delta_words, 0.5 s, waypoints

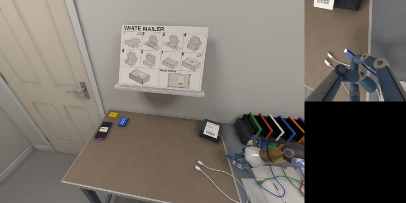R 414 646 386, -37 83 42, 61 56 -57, 11, tips 0 27 99, 7 1 144, -6 1 144. Base. Camera 721, 0 60 80, 100 0 0

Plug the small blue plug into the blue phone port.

R right 231 up 28 near 3 tipaway 10 cw 42 tipright 21 close 11t500500501i492499496m508498495 B500500500
